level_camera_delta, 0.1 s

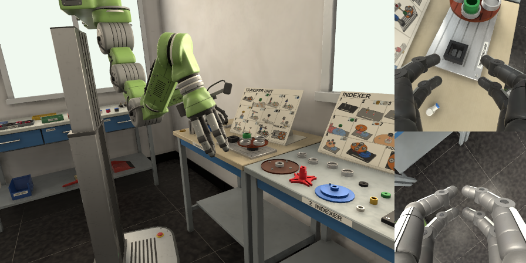R 34 208 605, 33 93 -15, -16 -10 -98, 4, tips 18 -10 147, 18 10 147, -18 10 147, -18 -10 147. L 99 340 1419, 51 71 -49, -69 0 -72, 56, tips 18 36 147, 18 -36 146, -18 -36 146, -18 36 147. Base. Camera 455, -2 26 97, 100 8 0

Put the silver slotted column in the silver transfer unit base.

R499500500500500500499t500500500i500500499m500500499r500500500 L465493544500499500499t500500500i500500500m500501501r500500500 B500500500
